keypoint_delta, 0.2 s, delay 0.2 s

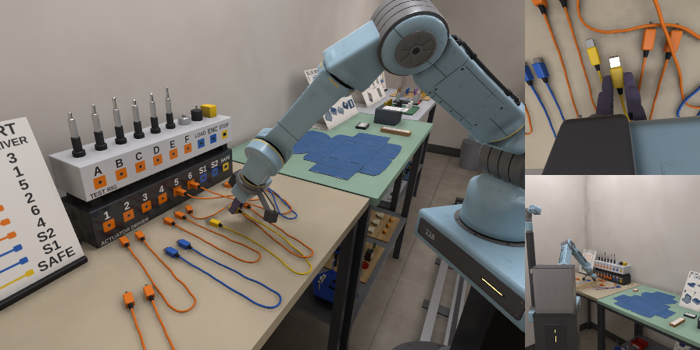R -64 412 717, -41 86 29, 58 0 82, 15. Base. Camera 1325, 0 41 91, 100 -1 0

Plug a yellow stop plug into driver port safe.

R515465578509501510491501487 B500500500
